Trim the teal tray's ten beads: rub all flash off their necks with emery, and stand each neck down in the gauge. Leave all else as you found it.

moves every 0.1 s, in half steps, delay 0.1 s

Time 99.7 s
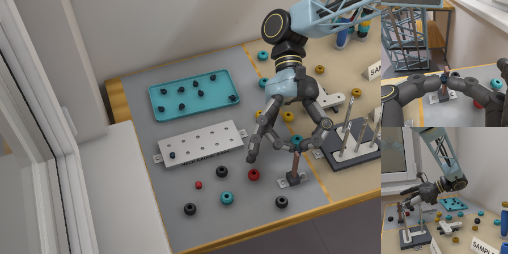C551 R543711400500538407400497499008t500483658i530595676m500513661r470595676e622613417

R500528497
R499528499
R500524500
R503516503
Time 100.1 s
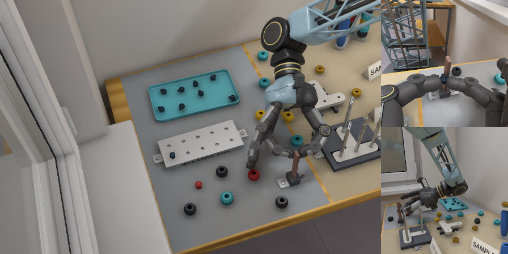C551 R543716400500537407400497499008t500483658i530595676m500513661r470595676e621616418

R503498503
R501482501
R500470500
R500464500
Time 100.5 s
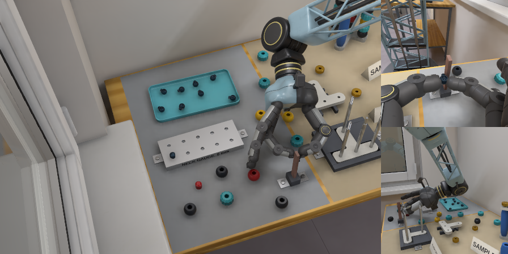C551 R544713400500538407400497499007t500483658i530595676m500513661r470595676e621615418

R499468499
R499478499
R497492497500500500500
R497506497
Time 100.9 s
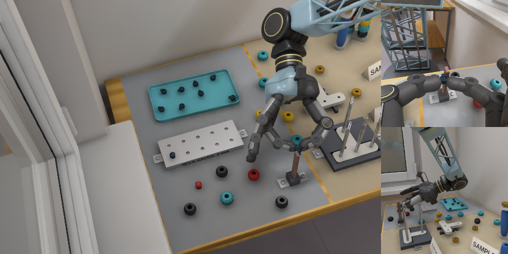C551 R543709400500538407400497499007t500483658i530595676m500513661r470595676e622611416

R497518497
R499528499
R500532497
R500530497
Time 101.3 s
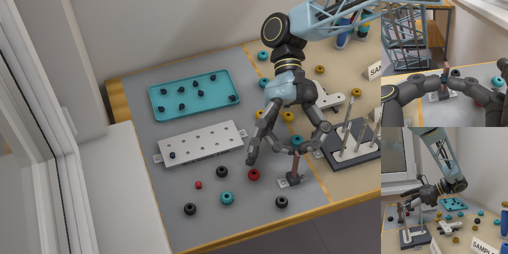C551 R543714400500538407400497499007t500483658i530595676m500513661r470595676e621615418

R501522501
R503514503t500511493m500486493
R503498503
R501484501
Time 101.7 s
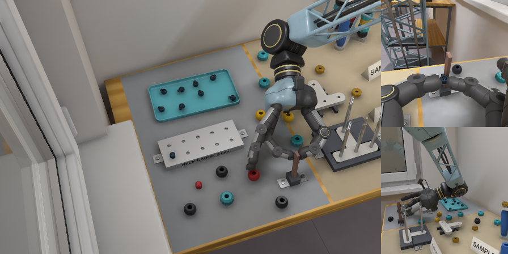C551 R543717400500538407400497499007t500483658i530595676m500514661r470595676e620617419

R500470500e510484493
R500464500m500484491
R500468500
R497476497
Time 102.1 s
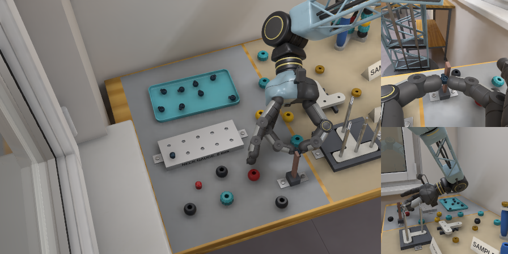C551 R544710400499538408400497499007t500484658i530595676m500514662r470595676e622613417

R497492497
R499506496
R499520496
R499526496
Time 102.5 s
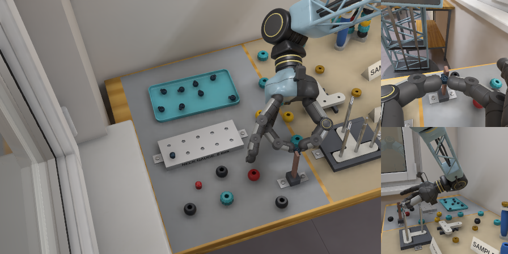C551 R543710400499538407400497499007t500484658i530595676m500514662r470595676e622612417

R499530499
R500530497
R503524500
R503516503
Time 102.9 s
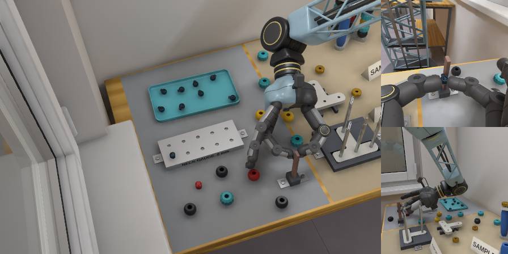C551 R543716400500538407400497499007t500484658i530595676m500514662r470595676e621617419

R503500503
R501484501
R500470500
R500464500
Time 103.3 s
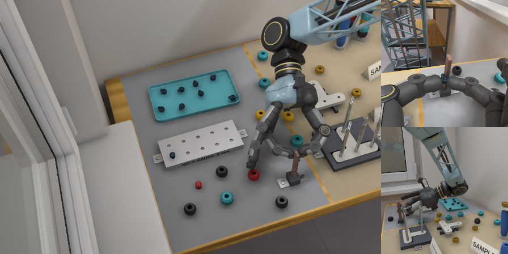C551 R543714400500538407400497499007t500484658i530595676m500514662r470595676e621615418

R500468500
R501478501
R500488503
R501494504
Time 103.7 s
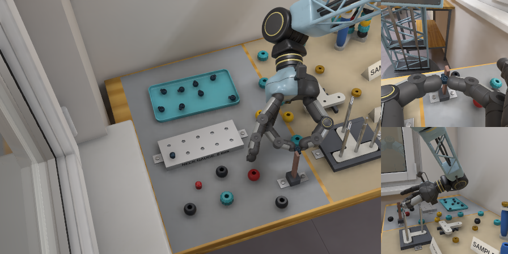C551 R544709401499538408400497499007t500484658i530595676m500514662r470595676e622612416

hold
hold
hold
R499498496507502496500
R496498493515504492500
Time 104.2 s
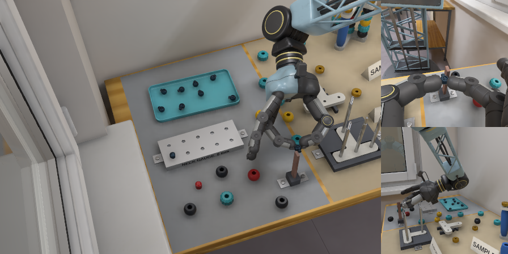C551 R544708401499538407400497499007t500484658i530595676m500514662r470595676e622612417

R496502490
R497510494
R499520499
R499524499
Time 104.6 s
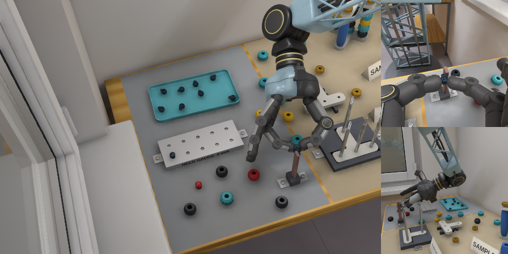C551 R543709400499544410400500501007t500484658i530595676m500514662r470595676e621607415

R499528499
R499528499
R501522501
R503512503
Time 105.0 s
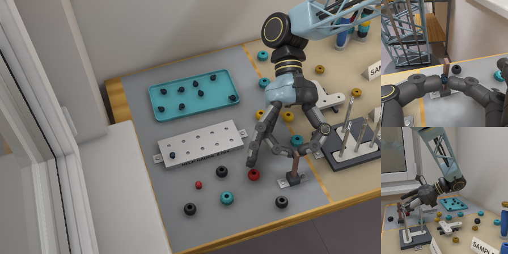C551 R543715400499543410400500501007t500484658i530595676m500514662r470595676e620611416

R503498503
R501484501503500500500
R500472500
R500466500
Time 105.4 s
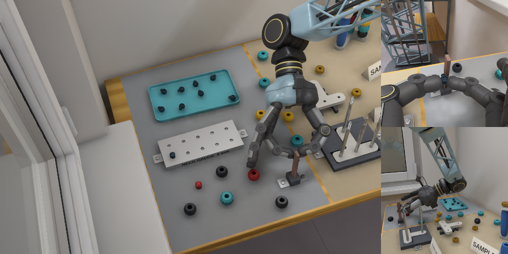C551 R543715400499544410400500501007t500484658i530595676m500514662r470595676e621611416

R500470500t500509494m500483490
R499478499
R499492496
R499506496
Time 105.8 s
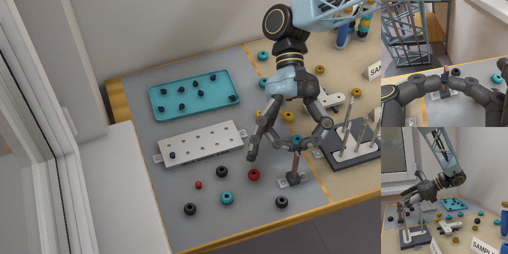C551 R543709400499545411400500501007t500484658i530595676m500514662r470595676e621606414

R497518497
R499524499
R499528499
R499528499
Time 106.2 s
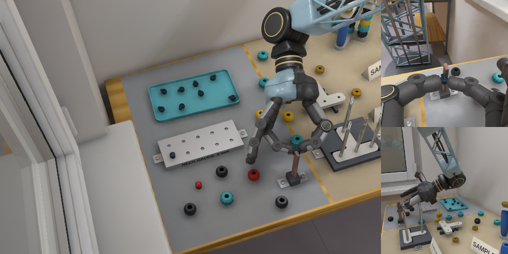C551 R543712400499544410400500501007t500483658i530595676m500514661r470595676e621608415

R501522501
R503514503
R503500503500500500500e507506502
R501484501
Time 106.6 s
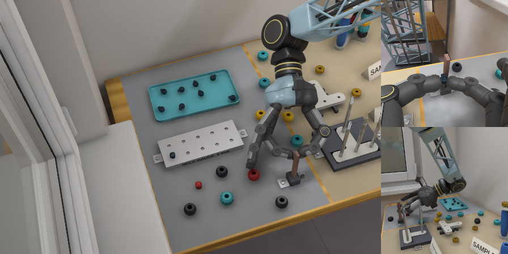C551 R543716400499544410400500501007t500483658i530595676m500514661r470595676e621612417

R501472501
R500466500
R500470500
R501478501
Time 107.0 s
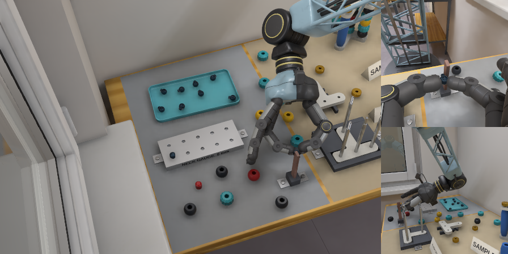C551 R543710401499545410400500501007t500483658i530595676m500514661r470595676e622608415

R500488503
R500494503
R500498503
hold
